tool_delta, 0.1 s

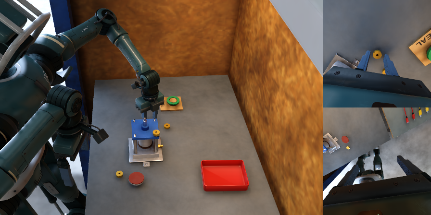R -205 739 627, 0 100 0, -17 0 -98, 110. L -33 1074 1158, -1 100 0, 83 0 56, 39. Base. Camera 1105, 1 66 75, 100 -2 0

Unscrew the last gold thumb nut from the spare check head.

R500500500 L494497457500500541500 B500500500
